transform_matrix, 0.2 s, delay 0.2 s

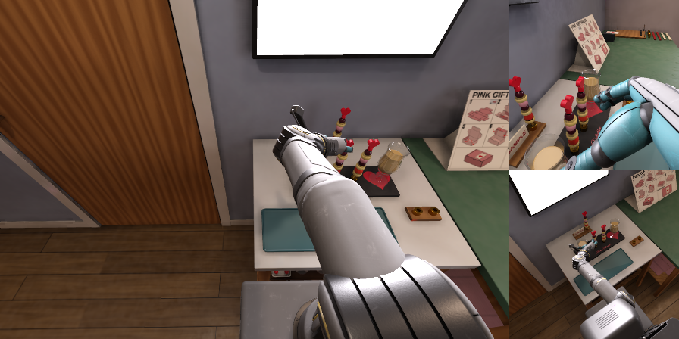R 458 -36 275, 70 -6 -71, -9 -100 0, 81, tips 12 -10 103, 18 89 104, 3 89 105. Base. Head -1 50. Camera 16 158 696, 65 -1 -76, -1 -100 0
matrix: 0.706 -0.088 0.703 0.458 -0.062 -0.996 -0.062 -0.036 0.706 0.001 -0.708 0.275; gripper: 0.081; thumb: 0.012 -0.010 0.103; index: 0.018 0.089 0.104; middle: 0.003 0.089 0.105
base: 0.000 0.000 0.000
head: -0.012 0.865

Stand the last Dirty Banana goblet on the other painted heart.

done
